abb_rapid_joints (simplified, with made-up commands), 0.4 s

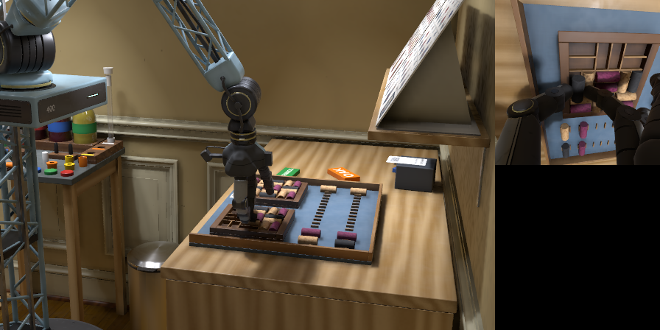R joints 29 50 27 105 -24 31 -84, 704 -64 73, 1 14 -99, -6 99 14, 15, tips 0 -19 176, 30 111 167, 0 19 178, -30 111 167. Torso joints 602. Camera 1169 -1505 616, -30 92 -27, 95 31 1
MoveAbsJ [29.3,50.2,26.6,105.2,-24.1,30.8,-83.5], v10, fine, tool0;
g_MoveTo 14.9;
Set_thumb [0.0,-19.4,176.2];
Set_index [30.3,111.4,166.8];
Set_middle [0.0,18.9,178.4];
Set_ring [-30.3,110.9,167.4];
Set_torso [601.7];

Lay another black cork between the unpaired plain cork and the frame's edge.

MoveAbsJ [28.8,51.4,26.1,104.2,-24.6,31.2,-83.8], v20, fine, tool0;
g_MoveTo 0.5;
Set_thumb [0.0,-15.2,174.4];
Set_index [30.3,111.0,167.1];
Set_middle [0.0,13.0,176.5];
Set_ring [-30.3,110.5,167.6];
